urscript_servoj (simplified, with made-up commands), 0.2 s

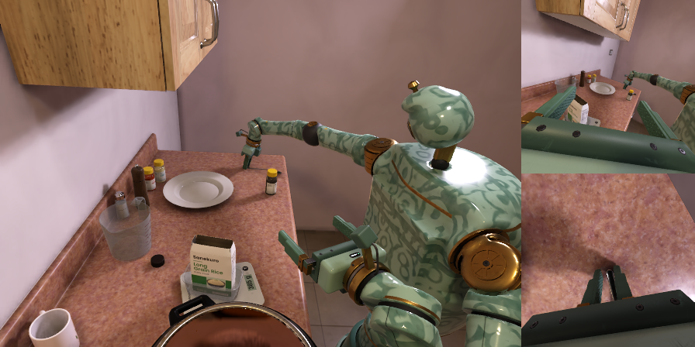R joints 80 68 -92 28 -97 77 -35, 422 -749 14, 20 -10 -97, -49 -87 -1, 21. L joints 40 44 4 129 -95 76 -36, 396 165 366, 32 -94 -7, -95 -32 -2, 110. Torso joints 388. Camera 570 605 737, -14 -86 -49, -99 13 5
right: servoj([1.4018, 1.1946, -1.6097, 0.4944, -1.6939, 1.3495, -0.6027])
right: rq_move(207)
left: servoj([0.6939, 0.7595, 0.0644, 2.2511, -1.6518, 1.3291, -0.6266])
left: rq_move(0)
set_torso([0.388])

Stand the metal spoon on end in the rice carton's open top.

right: servoj([1.3973, 1.1658, -1.6064, 0.4379, -1.6869, 1.3484, -0.6310])
right: rq_move(214)
left: servoj([0.6981, 0.7586, 0.0593, 2.2503, -1.6544, 1.3281, -0.6242])
